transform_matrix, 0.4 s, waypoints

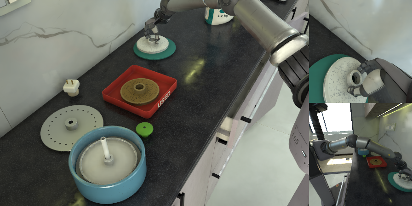R 419 -695 867, 0 0 -100, 56 -83 0, 46, tips 13 9 105, 20 68 106, 5 67 106, -8 33 55. Base. Camera 467 378 1492, -3 -73 -68, -100 7 -3
matrix: 0.828 0.561 0.002 0.419 0.561 -0.828 0.000 -0.695 0.001 0.001 -1.000 0.867; gripper: 0.046; thumb: 0.013 0.009 0.105; index: 0.020 0.068 0.106; middle: 0.005 0.067 0.106; ring: -0.008 0.033 0.055
base: 0.000 0.000 0.000

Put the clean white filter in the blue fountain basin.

matrix: 0.828 0.561 0.004 0.420 0.561 -0.828 -0.001 -0.695 0.003 0.003 -1.000 0.863; gripper: 0.032; thumb: 0.013 0.014 0.105; index: 0.020 0.060 0.106; middle: 0.005 0.058 0.106; ring: -0.009 0.033 0.056
